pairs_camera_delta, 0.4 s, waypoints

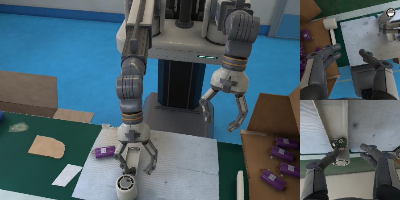R -37 200 793, 7 96 27, 100 -5 -8, 50, tips 0 -34 145, 12 33 147, -12 33 146. L 188 58 724, -13 93 34, -91 -25 34, 45, tips 0 31 145, 12 -30 146, -12 -30 146. Camera 1503, -1 -73 -68

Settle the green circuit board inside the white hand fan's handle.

R: position x=-2 y=-2 z=+6 rotation rx=+0.0 ry=-2.5 rz=-2.4 grip=+1 thumb thumb_x=+0 thumb_y=+0 thumb_z=+0 index index_x=+0 index_y=+0 index_z=+0 middle middle_x=+0 middle_y=+0 middle_z=+0 | L: position x=+0 y=+0 z=+0 grip=+1 thumb thumb_x=+0 thumb_y=+0 thumb_z=+0 index index_x=+0 index_y=-1 index_z=+0 middle middle_x=+0 middle_y=-1 middle_z=+0
